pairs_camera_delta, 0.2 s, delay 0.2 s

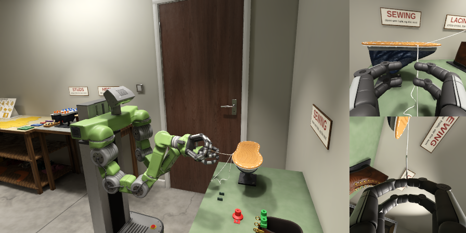R 148 137 895, 81 10 -58, 26 -95 20, 0, tips 18 -7 130, 18 5 131, -18 6 130, -18 -6 130. L 229 213 1135, 86 8 -50, -50 23 -83, 22, tips 18 19 131, 18 -19 131, -18 -19 131, -18 19 131. Base. Camera 1444, -5 -97 -24

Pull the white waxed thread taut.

R: position x=-66 y=-10 z=-52 rotation rx=+6.0 ry=+13.1 rz=-1.5 thumb thumb_x=+0 thumb_y=+2 thumb_z=-2 index index_x=+0 index_y=-5 index_z=-3 middle middle_x=+0 middle_y=-5 middle_z=-3 ring ring_x=+0 ring_y=+4 ring_z=-2 | L: position x=-9 y=-8 z=-17 rotation rx=+9.0 ry=+3.8 rz=-4.9 grip=-1 thumb thumb_x=+0 thumb_y=-1 thumb_z=+0 index index_x=+0 index_y=+0 index_z=+0 middle middle_x=+0 middle_y=+0 middle_z=+0 ring ring_x=+0 ring_y=+0 ring_z=+0 | base forward=+0 left=+0 turn_left=+0.0
